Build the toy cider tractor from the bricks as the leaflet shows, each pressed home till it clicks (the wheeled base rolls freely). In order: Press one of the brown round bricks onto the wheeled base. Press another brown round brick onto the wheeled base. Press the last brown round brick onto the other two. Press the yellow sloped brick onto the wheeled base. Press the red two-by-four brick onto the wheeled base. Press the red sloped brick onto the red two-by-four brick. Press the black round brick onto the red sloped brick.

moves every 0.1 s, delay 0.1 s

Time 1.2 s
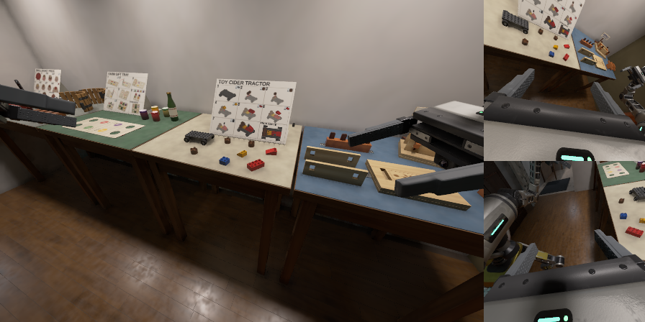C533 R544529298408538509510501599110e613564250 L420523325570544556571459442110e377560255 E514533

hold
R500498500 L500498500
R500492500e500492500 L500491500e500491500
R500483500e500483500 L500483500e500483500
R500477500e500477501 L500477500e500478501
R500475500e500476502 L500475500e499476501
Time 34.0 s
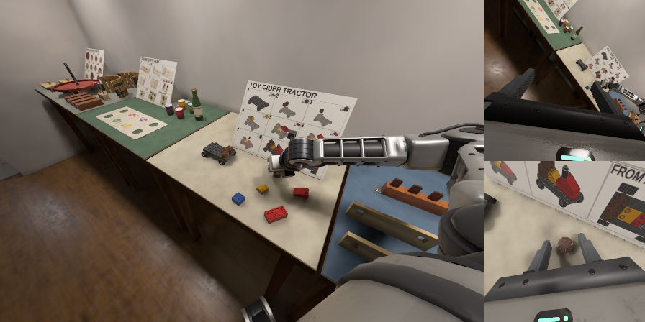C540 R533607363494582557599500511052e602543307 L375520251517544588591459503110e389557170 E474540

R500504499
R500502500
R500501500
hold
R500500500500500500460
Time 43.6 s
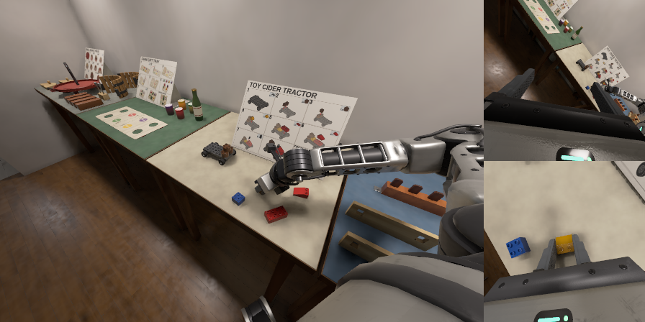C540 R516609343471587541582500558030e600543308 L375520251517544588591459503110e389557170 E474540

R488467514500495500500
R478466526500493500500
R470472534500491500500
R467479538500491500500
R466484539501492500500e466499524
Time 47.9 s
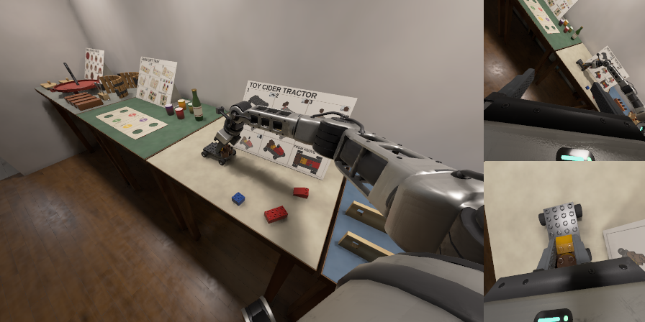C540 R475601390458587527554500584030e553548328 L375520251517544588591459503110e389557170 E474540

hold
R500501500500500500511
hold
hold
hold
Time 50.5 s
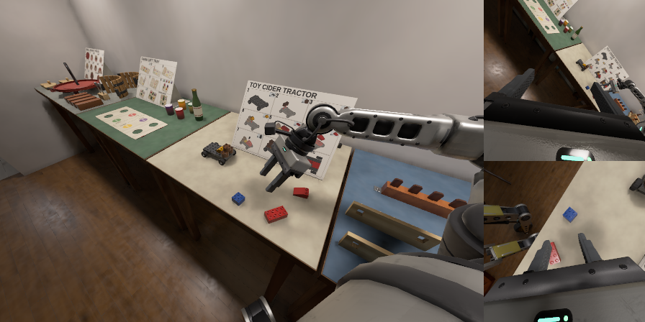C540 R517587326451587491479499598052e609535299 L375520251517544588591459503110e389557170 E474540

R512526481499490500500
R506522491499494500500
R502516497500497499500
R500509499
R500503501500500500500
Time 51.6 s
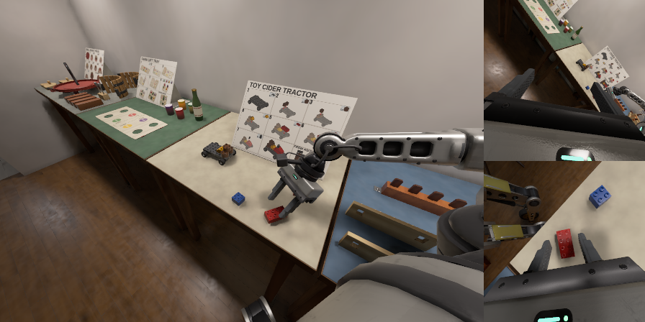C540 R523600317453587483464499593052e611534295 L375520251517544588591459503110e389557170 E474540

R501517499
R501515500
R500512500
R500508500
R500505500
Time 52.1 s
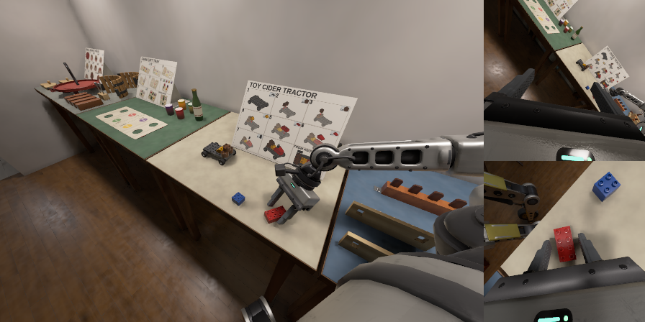C540 R523608316453587482465500594052e610536297 L375520251517544588591459503110e389557170 E474540

R500503500
hold
hold
R500500500500500500460
R500500500500500500460
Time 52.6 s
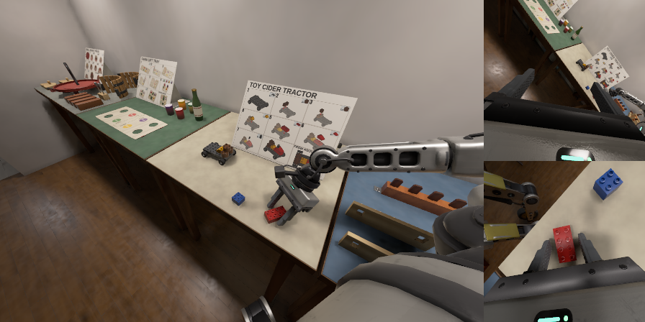C540 R523609316453587482465500594052e610537297 L375520251517544588591459503110e389557170 E474540

R500500500500500500460
hold
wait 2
R500487500500502500500
R499473502500504500500
R495461507500508500500
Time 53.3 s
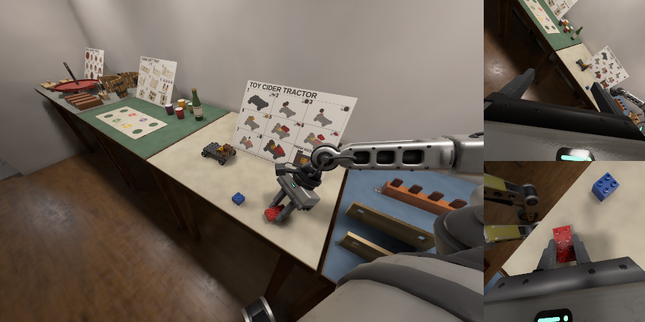C540 R523606316453587483467500594031e611536296 L375520251517544588591459503110e389557170 E474540

R491455513500511500500
R484457521500512500500
R478464530500512500500
R473474537500512500500e479509529
R471483541500512500500e475508531
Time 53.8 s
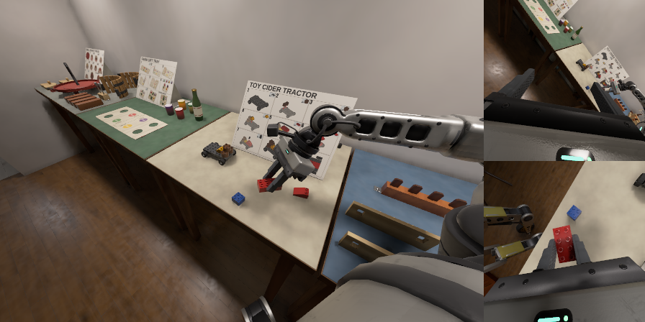C540 R515584328451587493487501599031e609535299 L375520251517544588591460503110e389557170 E474540

R469490544501512500500e470508532
R469495545501513500500
R469497544501513500500
R468497544501513501500
R468498545501512501500
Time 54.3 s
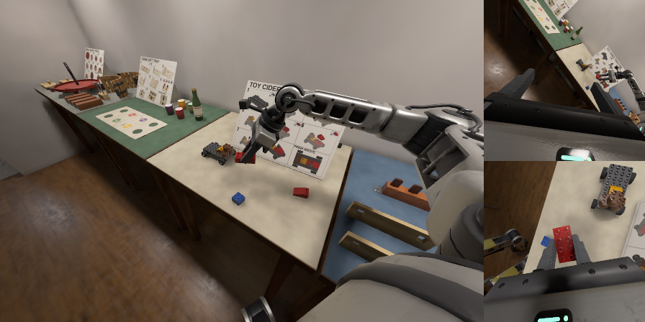C540 R498580351451587505510501599031e592539316 L375520251517544588591459503110e389557170 E474540

R469498545501512500500
R469499544501513500500
R469501544501513500500
R469505544501512500500
R470511543501512500500
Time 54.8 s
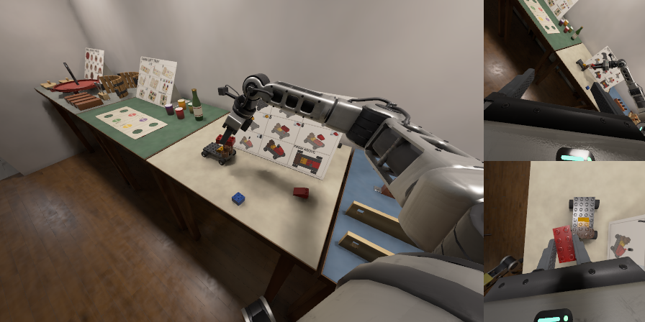C540 R481579375453587516533501594031e569541327 L375520251517544588591460503110e389557170 E474540

R473521540501513500500
R478530534501512500500
R486533522501510500500
R494530510501508500500
R499522504
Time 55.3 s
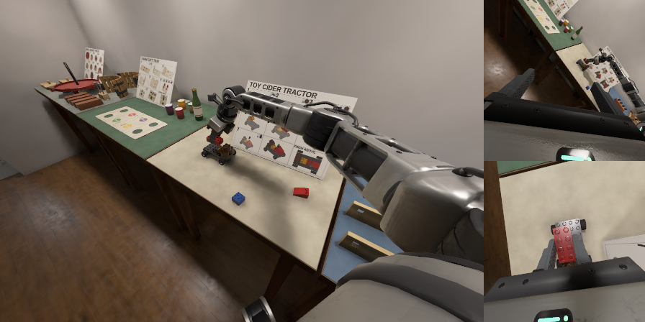C540 R469592392457587525552501586031e546544329 L375520251517544588591460503110e389557170 E474540

R500514501
R500507500
hold
hold
hold
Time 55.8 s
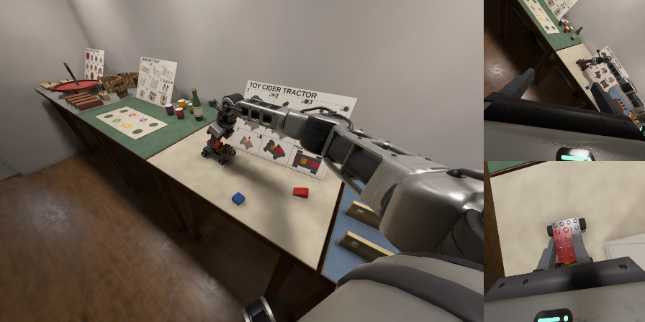C540 R469596393458587527554500584031e545546329 L375520251517544588591460503110e389557170 E474540

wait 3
R495506506
R489505512
R491505512500501500500
R496505508
R500508504
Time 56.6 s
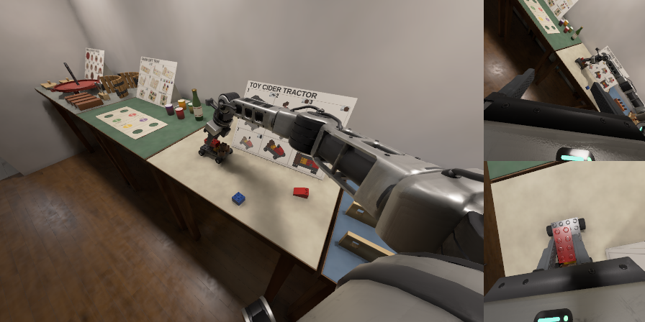C540 R465596396458587527554501584031e537545328 L375520251517544588591459503110e389557170 E474540

R501511502
R502513501
R503514501
R503513501
R503513501
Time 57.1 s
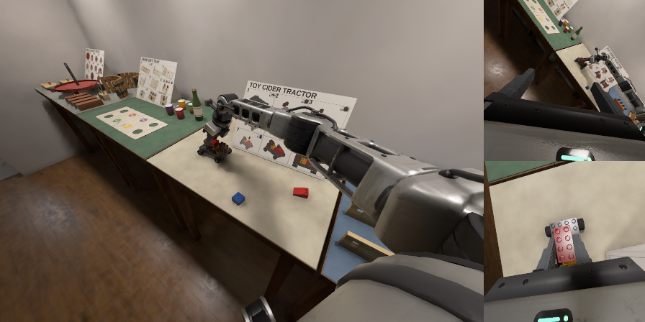C540 R464597397458586527554500584031e535546328 L375520251517544588591460503110e389557171 E474540

R503513501
R503515501
R504522500498499499500
R505529498497499497500
R507536497496500496500
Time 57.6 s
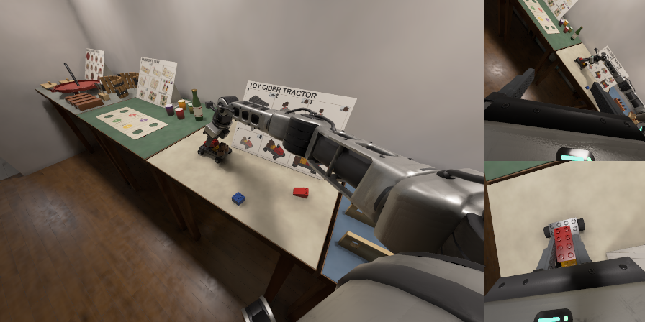C540 R464598398457586527554501584031e534546328 L375520251517543588591460503110e389557171 E474540

R508541496495500495500
R508542495
R505532497
R506520497498499498500
R504511498499499499500
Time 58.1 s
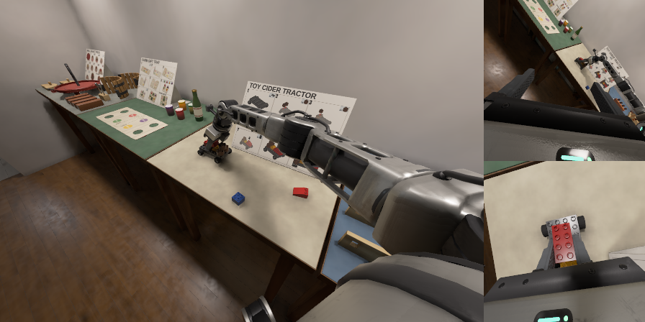C540 R464602398458587527554501584031e531547328 L375520251517543589591460503110e389557171 E474540

R502505500500500499500
R501501500500500500500
R501500500
hold
hold
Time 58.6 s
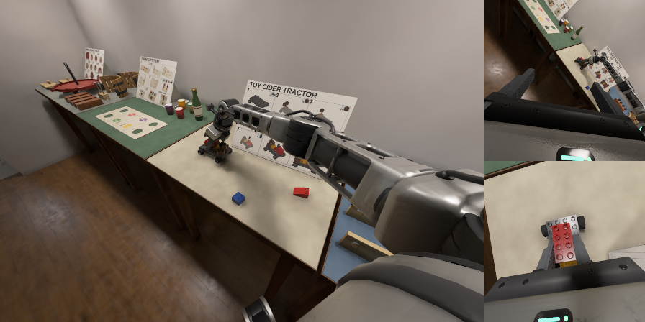C540 R465601397458587527554501584031e535547327 L375520251517544588591459503110e389557170 E474540

R500500500
R500500500500500500511
hold
hold
hold
hold
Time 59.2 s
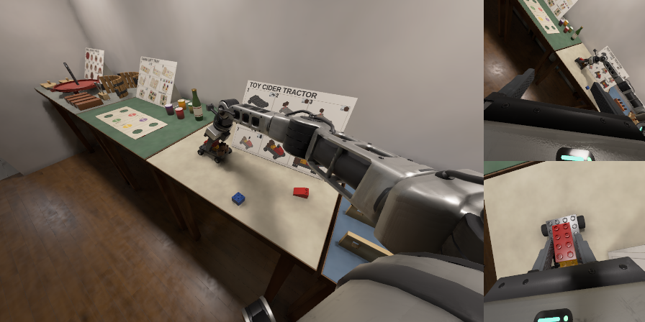C540 R465601397458587527554501584042e535547327 L375520251517544588591460503110e389557170 E474540

R499497501499499497500
R499493502497499494500
R498491501496500494500
R499493500497500495500
R499496500498500496500
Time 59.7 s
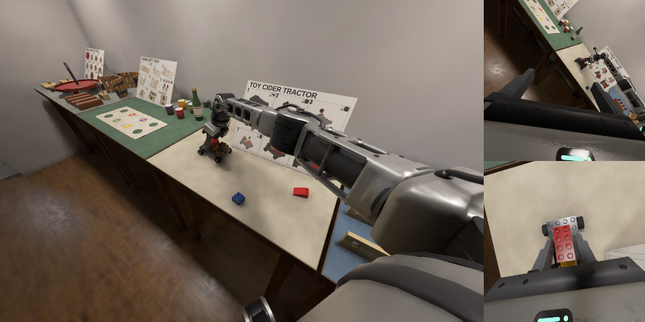C540 R464599397463590523554500584042e526544326 L375520251517544588591459503110e389557170 E474540

hold
R499499500
hold
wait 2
R500501500500500500460
R500501500500500500460
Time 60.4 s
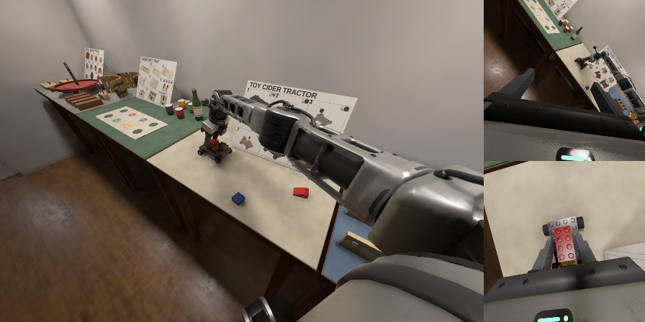C540 R464598397466592521554500584042e520541324 L375520251517544588591459503110e389557170 E474540

R500500500500500500460
R500500500500500500490
R500500500500500500490
R500500500500500500490
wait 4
R500497501502500503500
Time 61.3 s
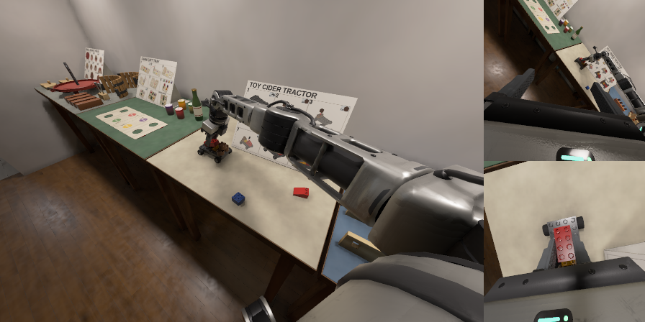C540 R464598397466592521554500584030e520541324 L375520251517544588591459503110e389557170 E474540

R500495500504500506500
R502494498506500510500
R500492497508500513500
R500493497508500513500
R500495497507499511500
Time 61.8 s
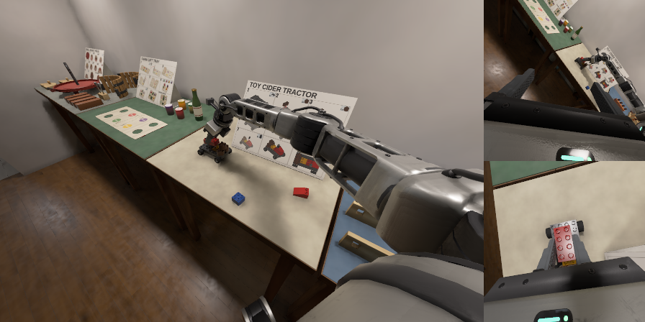C540 R464595397455584530554499584030e539546328 L375520251517544588591459503110e389557170 E474540

R500498497505499508500
R500499498503500505500
hold
hold
hold
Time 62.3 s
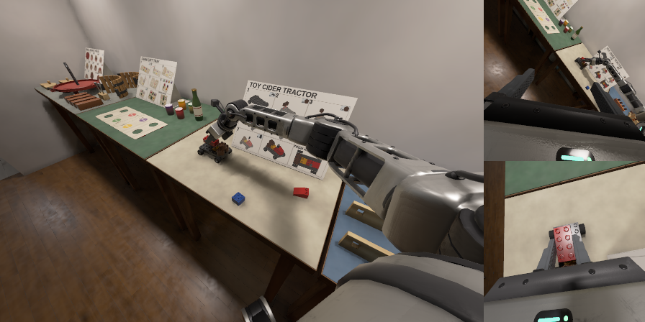C540 R464594396444575536554500584030e549549328 L375520251517544588591459503110e389557170 E474540

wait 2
R494500506
R488501512
R489502511
R494504506
R498509503
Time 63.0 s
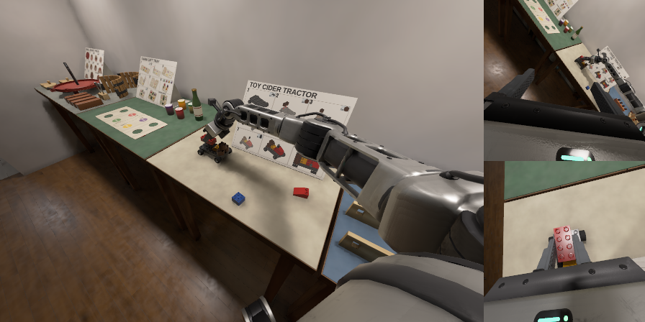C540 R461594399444575535554500584030e542549328 L375520251517544588591459503110e389557170 E474540

R499513501
R499511500
R500506500
R500503500
R500503500
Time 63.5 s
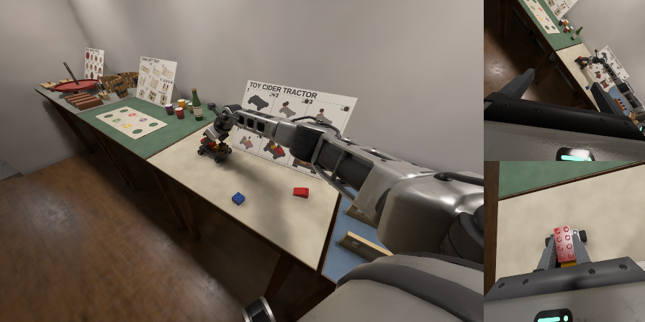C540 R460599400444575536554500584030e539551327 L375520251517544588591459503110e389557170 E474540

R500504500
R501506499
R502514498499500499500
R503523497497500497500
R504530497496500495500
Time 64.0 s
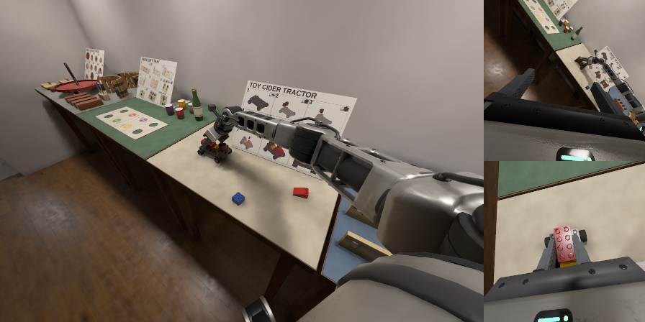C540 R460600400444575536554500584030e538551327 L375520251517544588591460503110e389557170 E474540

R505536496495500494500
R506537495
R506535495
R505527496497500496500
R504518497498500497500
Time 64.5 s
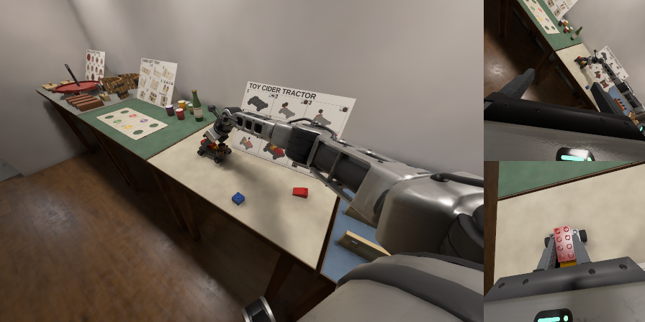C540 R459600402444575536554500584030e536552328 L375520251517543589591460502110e389557171 E474540

R502511498499500498500
R501507499499500499500
R500506499
hold
R501505499500500499500
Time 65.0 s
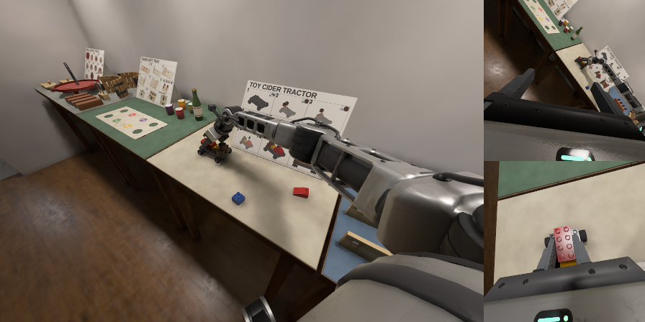C540 R460600400444574536554500584030e539551327 L375520251517544588591459503110e389557170 E474540

hold
hold
hold
hold
R500501499
R500497499
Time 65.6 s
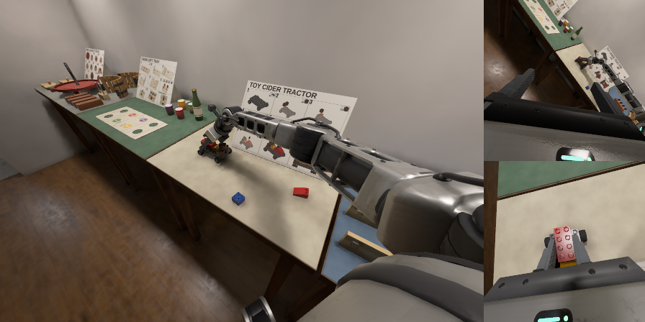C540 R460600400444574536554499584030e539551327 L375520251517544588591460503110e389557170 E474540

R500495500
hold
R500498501
R500499500
hold
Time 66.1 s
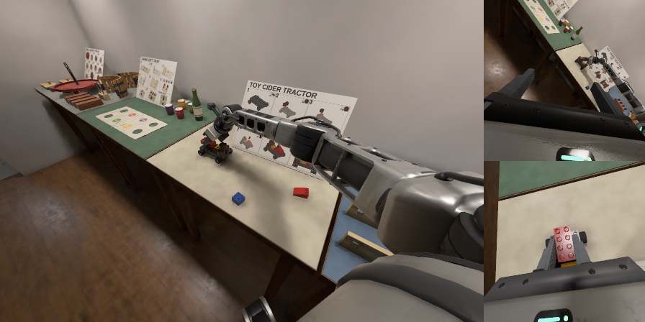C540 R460598400444575536554499584030e539551327 L375520251517544588591459503110e389557170 E474540

hold
hold
R502501499
R503502498
R502504498500499500500
R500504499
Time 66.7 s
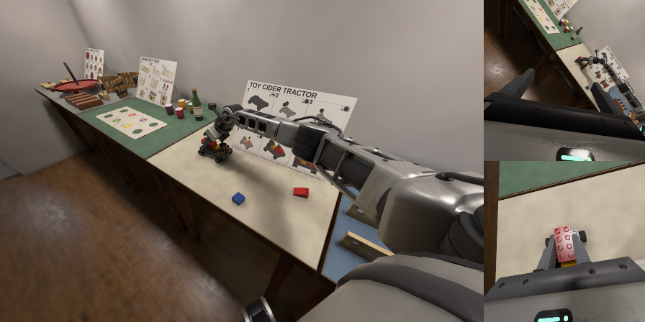C540 R461599399444575536554499584030e541551327 L375520251517544588591460503110e389557170 E474540

R500504500
R500506500499500500500
R501514499498500499500
R503523497497500497500
R505530496496500495500
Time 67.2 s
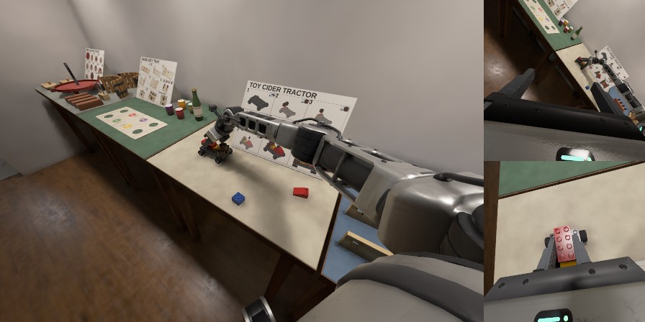C540 R461600400443574536553500585030e540552327 L375520251517544588591460503110e389557170 E474540

R505536495495500494500
R505537495
R506535495
R505527496496500496500
R503517497498500497500
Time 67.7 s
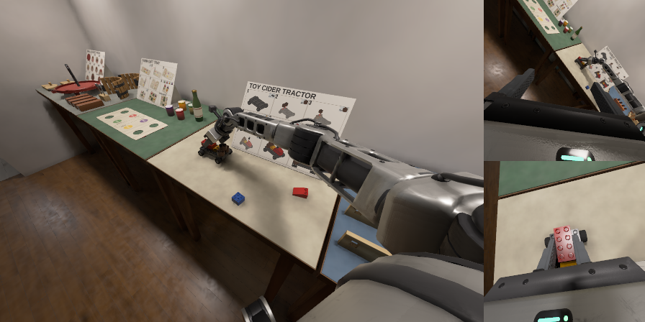C540 R460600401443574536553500585030e538552328 L375520251517543589591460502110e389557171 E474540

R501511498499500498500
R500506499499500499500
R500505499
hold
hold
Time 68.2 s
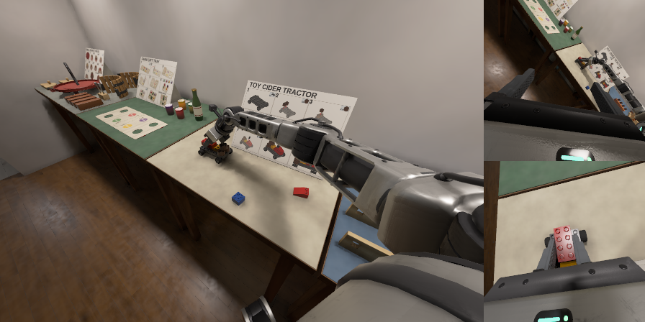C540 R461600399443574536553500585030e541552327 L375520251517544588591459503110e389557170 E474540

R500501499
R500497499
R500495500
R500495500
R500498500
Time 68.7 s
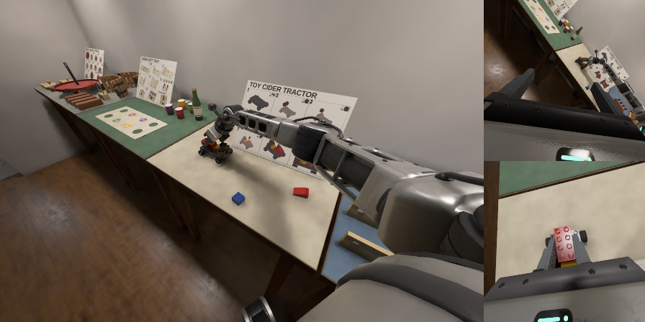C540 R461599399444575535553500585030e541551327 L375520251517544588591460503110e389557170 E474540

hold
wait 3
R501501500
R501503500
R501504500
R500504499
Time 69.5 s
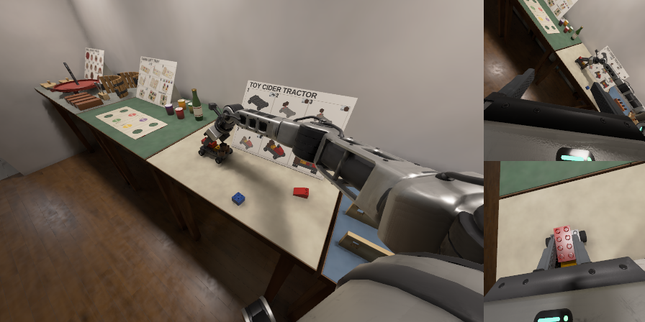C540 R461598399444575535553500585030e541551327 L375520251517544588591459503110e389557170 E474540

R500504499
R501506500
R502514499499500499500
R504523498497500497500
R505530497495500495500
